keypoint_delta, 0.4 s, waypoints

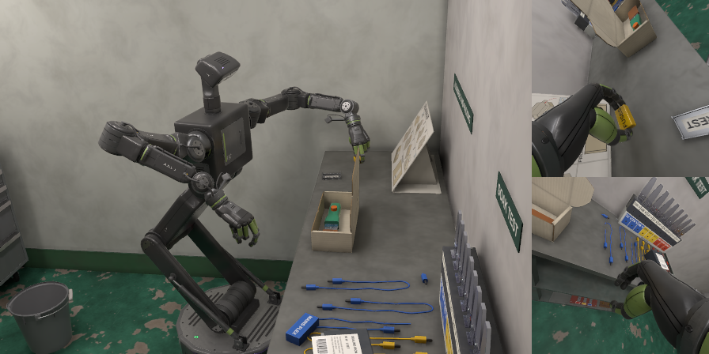R -126 848 1466, 7 100 -1, 88 -7 -46, 30, tips 15 24 124, 24 69 126, 7 69 125, -10 40 66, -22 39 60. L 329 888 2168, 13 99 2, -9 -1 100, 44, tips 15 -15 124, 24 -75 125, 6 -74 125, -10 -42 56, -22 -42 51. Base. Camera 992, -3 40 92, 100 7 0

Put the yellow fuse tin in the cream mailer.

R500500500505500498497500502t500500500i500500500m500500500r500500500l500500500 L501480499501501486498500515t501488499i499506499m501506499r501500500l501500500 B500500500
